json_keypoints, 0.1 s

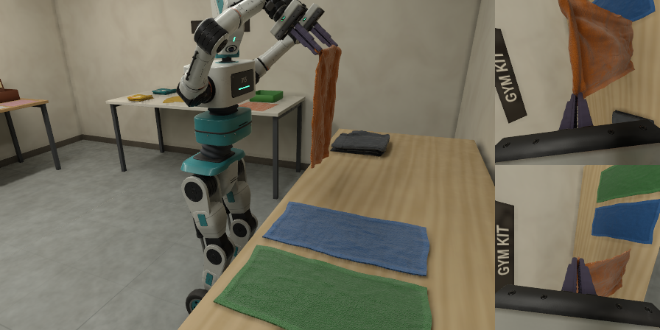R 492 -115 1368, 74 -1 -67, -67 0 -74, 5. L 492 114 1368, 75 0 -67, -67 1 -75, 4. Base. Camera 846 -1324 1436, -43 83 -36, 89 45 -3
{"right": {"points": [402.9, -113.5, 1448.1, 500.2, -114.5, 1376.8, 483.6, -114.6, 1358.5]}, "left": {"points": [402.5, 113.9, 1448.1, 484.3, 114.2, 1359.4, 500.0, 114.0, 1377.1]}, "base": [0.0, 0.0, 0.000]}

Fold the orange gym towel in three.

{"right": {"points": [402.7, -113.5, 1448.3, 498.4, -114.5, 1375.2, 485.0, -114.5, 1360.4]}, "left": {"points": [402.3, 114.0, 1448.3, 485.2, 114.3, 1361.0, 498.5, 114.1, 1375.9]}}
